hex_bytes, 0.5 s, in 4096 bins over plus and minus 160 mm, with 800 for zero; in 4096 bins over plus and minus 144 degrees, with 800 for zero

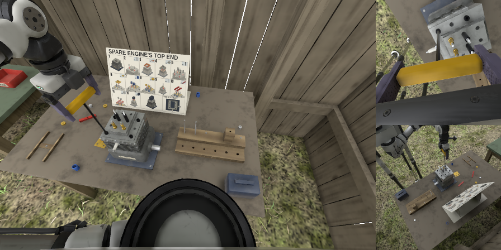R -303 349 331, 1 100 0, 36 -1 93, 99. Base. Head 0 54. Camera 693, 0 81 59, 100 0 0

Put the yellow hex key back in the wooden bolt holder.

4F67FA5A88028029D0304800800800800800
